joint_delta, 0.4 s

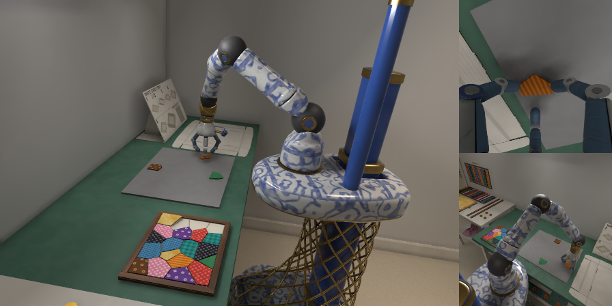R joints 16 51 -40 105 48 44 -110, 378 -330 27, 1 2 -100, 90 44 2, 55, tips 0 -36 137, 31 18 137, -31 17 136. Torso joints 548. Base. Camera 458 964 594, -13 -91 -40, -99 11 9

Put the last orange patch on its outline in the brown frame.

R510507518517516473481494t500505497i497498498m503499498 B500500500
